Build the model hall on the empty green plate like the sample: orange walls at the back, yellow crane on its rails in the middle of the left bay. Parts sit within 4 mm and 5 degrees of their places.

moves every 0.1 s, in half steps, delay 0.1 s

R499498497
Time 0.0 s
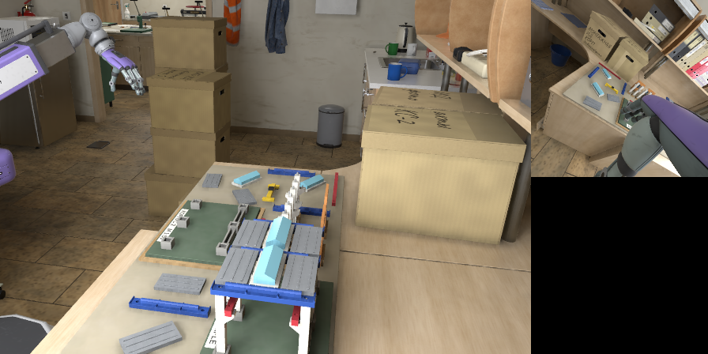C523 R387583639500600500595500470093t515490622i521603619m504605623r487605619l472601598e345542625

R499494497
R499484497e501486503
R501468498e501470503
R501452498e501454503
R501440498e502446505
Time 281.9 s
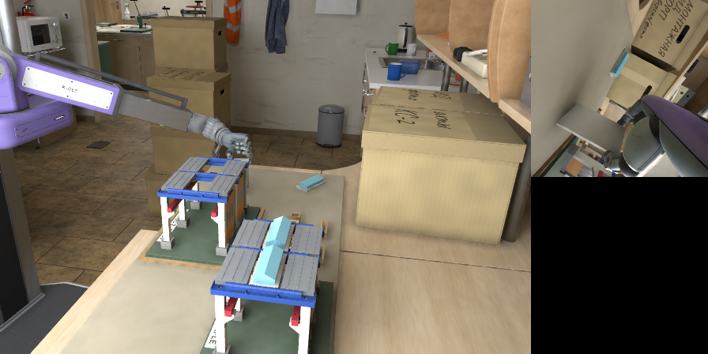C523 R484639622507524403600500507024t515515622i516575623m507533570r492528565l483531557e432614657

hold
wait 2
R499498497t502517497
hold
hold
R497502514
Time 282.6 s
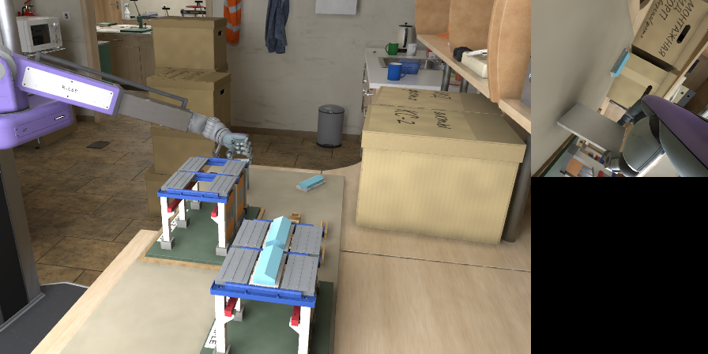C523 R484640622507525403600500507024t516515622i516575623m507533570r492528565l483531557e432614657

R497506531
R496508544
R496506545
R494506545
R494508543
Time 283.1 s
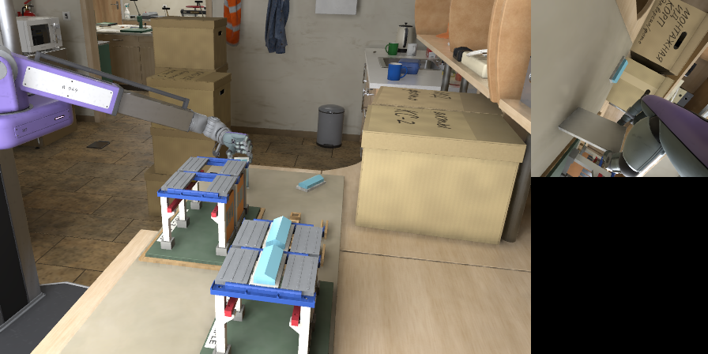C523 R484641630507525403600500507024t515515622i515575623m507533570r492528565l483531557e432615663

R496508539506500500500
R496508533515500501500
R498508529521500502500
R496512528523500500500
R496514526523500500500
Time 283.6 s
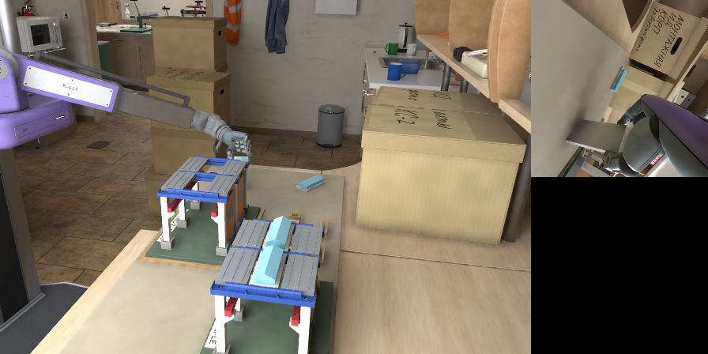C523 R483644639507533406600500507024t515515622i515575623m507533570r492528565l483531557e432615670

R497516525523500500500
R498518523523500502500
R498520521523500502500
R497522518525500503500
R498524516525500501500
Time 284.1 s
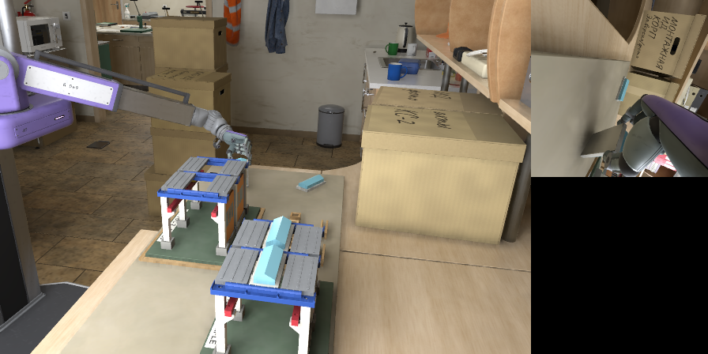C523 R483650645506550414600500507024t515515622i515575623m507533570r492528565l483531557e432612672

R497526514523500500500
R498528512521500502500
R498530510521500502500
R499532508517500500500
R498530506511500500500
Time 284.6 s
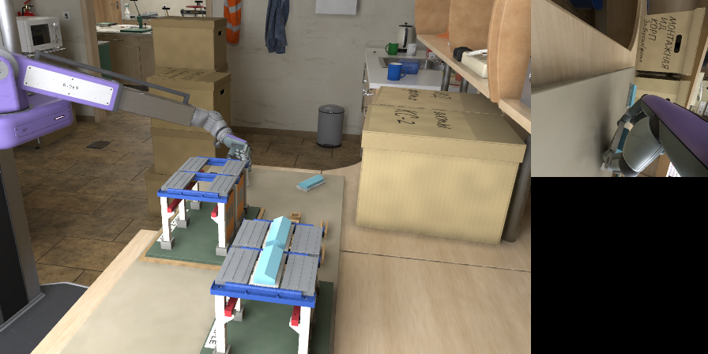C523 R482657649505564424600500507024t515515622i515575623m507533570r492528565l483531557e432613671

R499524504
R497514501
hold
hold
hold
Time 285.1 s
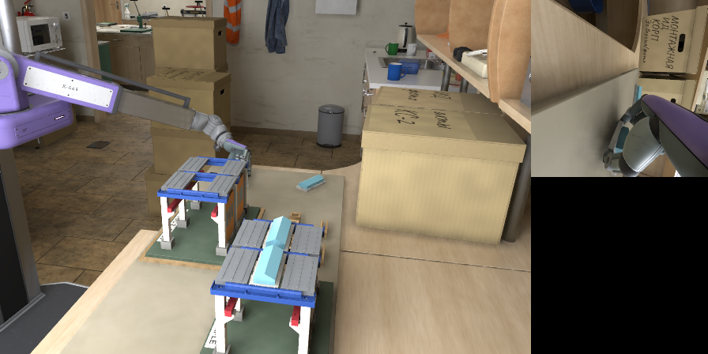C523 R482662650505567425600500507025t515515622i515575623m507533570r492528565l483531557e432616670

Rt501509499i500492499r500500499l500499500
Rt500499500i500499500r500499500l501500500
Ri500501500r499500500l500501500
Rr500501500l500501500
Rt500499500i500501500r500501500
Ri500501500
Rt500495500i500505500m500500501l500500501
Rt500493500i500509500m500501508r500500505l500500504
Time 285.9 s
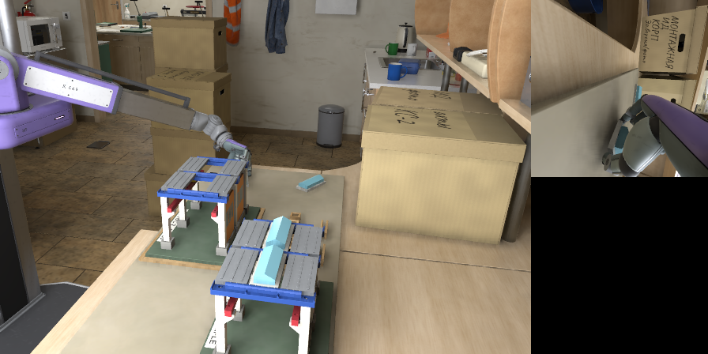C523 R482662650505567426600500507028t515513622i515578623m507533570r492529565l483532556e432616670

Rt500495500m500502509r500499506l500500509
Rt500499500m500502509r499502509l499500510
R501486498502500501500t500502500i500501500m499502508l499500506
R501466496504500500500m499502507r499502505
R502452490511500500500t500505499i500496500m500502506r500501503l500501505
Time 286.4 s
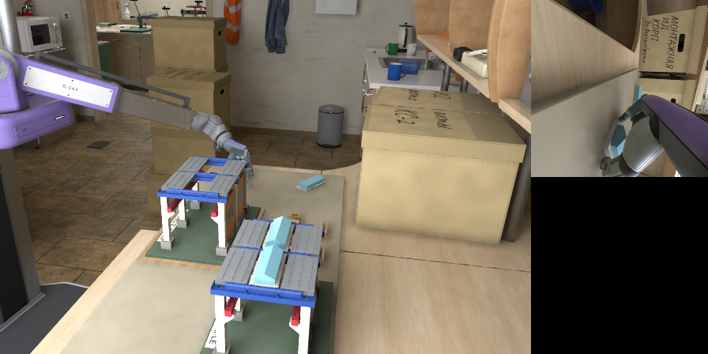C523 R482661650505567426600500507038t515507622i515586623m507535581r492530574l482532566e432615670

R505448481521498502500i500495500
R508456473532498501500t500503500
R510468469536500501500
R507476471540500502500t500501500
R504480472540498502500
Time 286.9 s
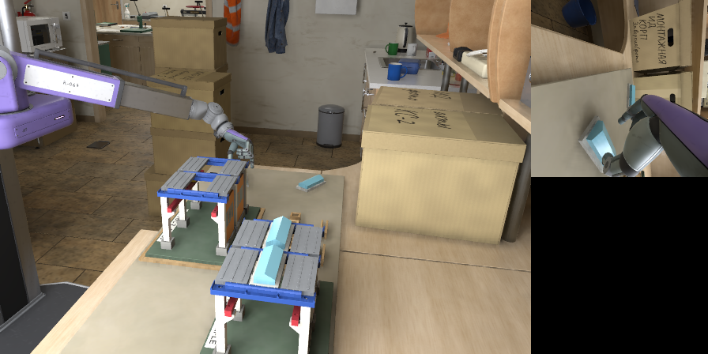C523 R484652646505579439600500507032t515512622i515581623m507537587r492531578l482532570e433602660

R502482473540498502500t501500500i499499500
R498486476540500502500t500501500
R498486478540500500500
R495486479540500500500
R493490480539498500500
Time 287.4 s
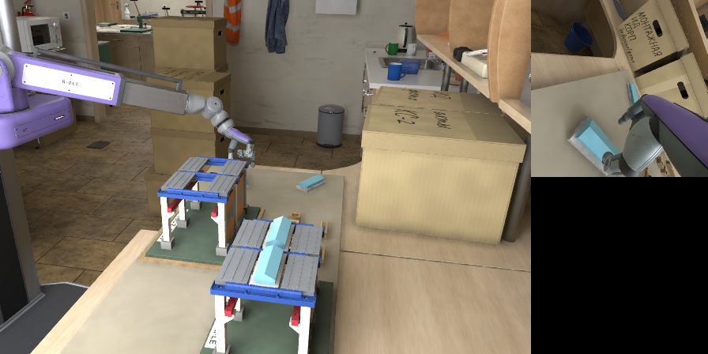C523 R484649642503595468600499508030t515513622i515581623m507537587r492531578l482532570e433594643

R492494482538498502500
R491502484533498502500
R492510488527500502500
R492516493519500501500
R495518496
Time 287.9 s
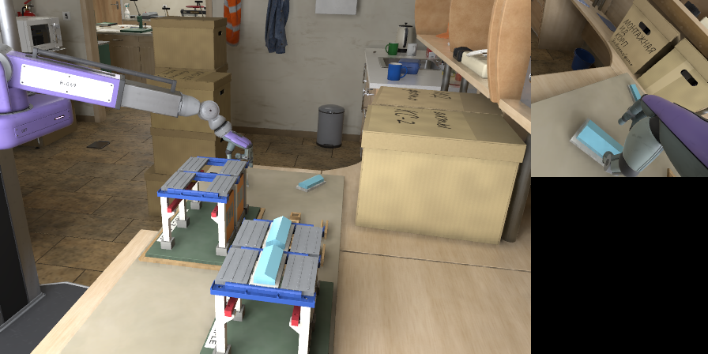C523 R483649639502600496600498509030t515514622i515581623m507537587r492531578l482532570e431593628

R497514497
R498508499
hold
hold
hold
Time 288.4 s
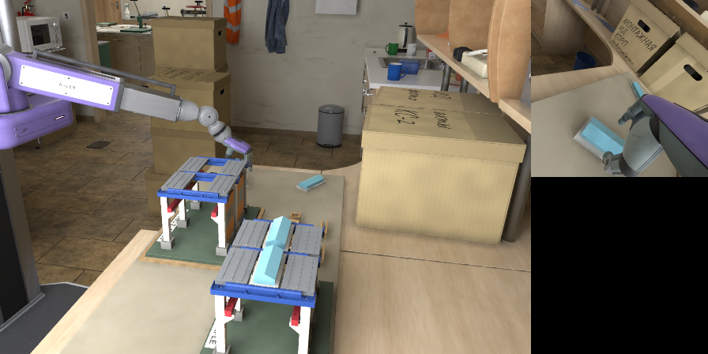C523 R482652639502600500600498508030t515514622i515581623m507537587r492531578l482532570e431595626

hold
R498516499
R498534499t500501500i500497500
R499540497t500502500i500498500
R501528498t500505499i501493500m500499499r500500499l501500500
R499514497t500501500i500499500m499500500r499500500l500500501
R498504499i500499500
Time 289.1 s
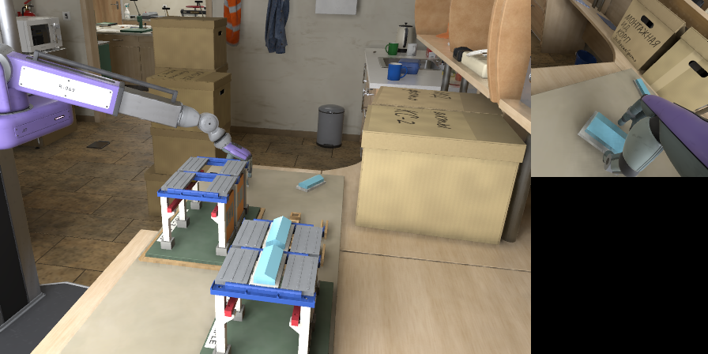C523 R483659639502600500600498508027t515516622i515578623m507537587r492531578l482532570e431601626

Rt500503500i500495500m500500499r500500499l501500500
Rt500499500i500499500m500500501r500500499l501500500
Rt500503500i500496500
Rt500503500i500496500m500500501
Ri500496500
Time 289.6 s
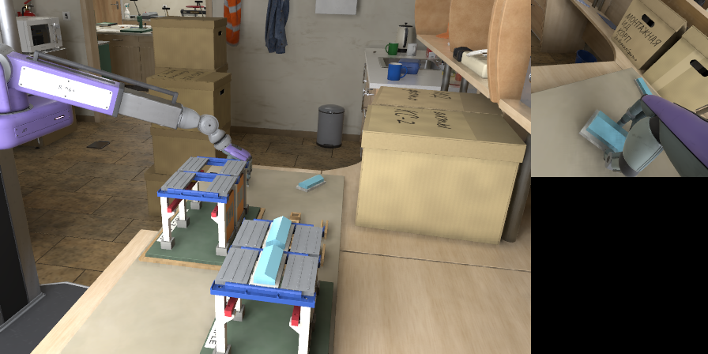C523 R482660639502600500600498508023t515517622i515574623m506536587r491531578l482532570e431602626

Rt500503500i500502500
Rt500504500
Rt500504500
Rt500504500
Rt500504500
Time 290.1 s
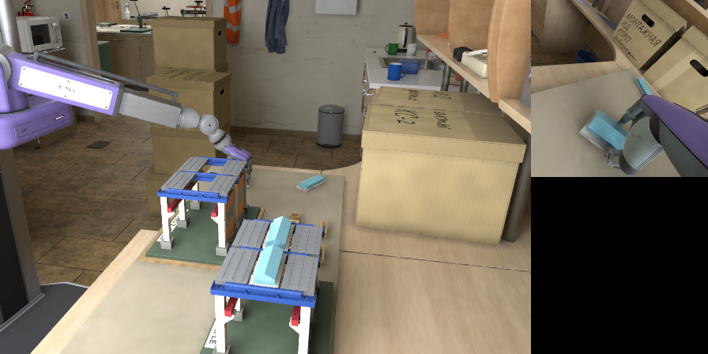C523 R482659639502600500600498508019t515522622i515575623m506536587r491531578l482532570e431602626

Rt500504500i500501500
Rt500504500
Rt500504500
Rt500503499i500497500
Rt501508497i501491499m500499497r500499497l501500498
Rt501514495i501485498m500498496r500499496l501499496
Rt501515496i501484498m500498496r500499496l502499496
Rm500498496r500499496l502500496
Rm500498496r500499496l502500496
